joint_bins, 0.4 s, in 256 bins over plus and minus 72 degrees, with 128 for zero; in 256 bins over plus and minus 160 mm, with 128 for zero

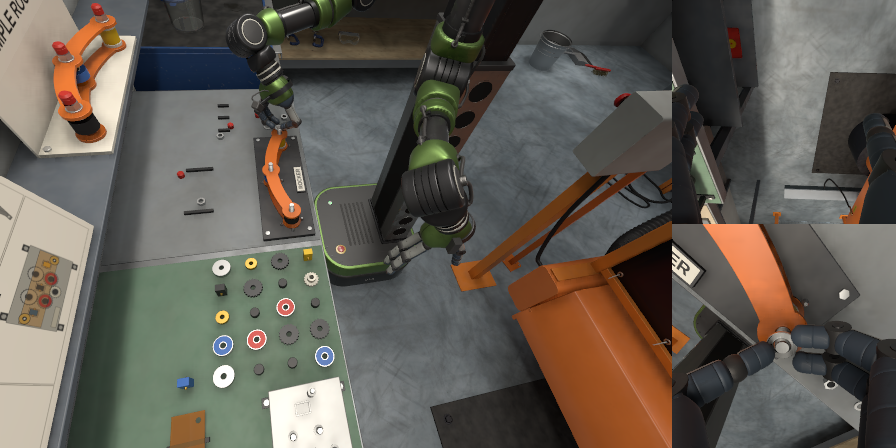R joints -32 12 77 39 -102 74, 411 70 81, -2 1 -100, 79 -62 -2, 12, tips 0 -15 129, 12 14 130, -12 13 131. L joints 64 -8 109 -40 -108 -77, 161 541 130, 3 8 -100, -100 7 -2, 126, tips 0 75 145, 12 -74 147, -12 -74 147. Torso joints 825. Base. Camera 465 762 702, -21 -50 -84, -97 20 12

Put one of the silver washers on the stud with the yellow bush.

128 129 123 127 131 125 21 128 125 129 128 131 129 128 130 129 128 128 128 128 128 128 255 128 128 128 128 128 128 128 128 128 128 128 128 128
